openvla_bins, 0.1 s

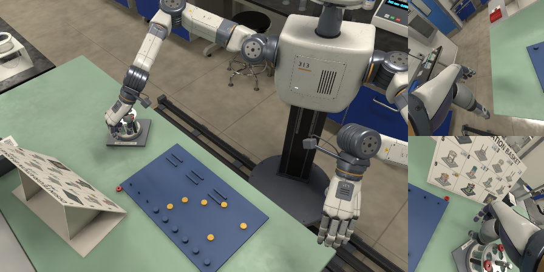R -294 -6 1210, 6 67 74, -83 44 -34, 14, tips 15 26 124, 15 67 125, 6 43 74, -10 41 66, -21 39 60. L 308 211 838, 6 67 74, 36 -70 61, 96, tips 15 12 123, 21 -106 124, 4 -106 125, -13 -107 122, -28 -104 102. Base. Camera 1008, -6 -67 -74

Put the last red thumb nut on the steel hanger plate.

127 138 123 130 143 146 39 128 128 128 128 128 128 128 128 128 128 128 128 128 128 128 128 128 128 128 128 128 255 128 128 128 128 128 128 128 128 128 128 128 128 128 128 128 128 128 128
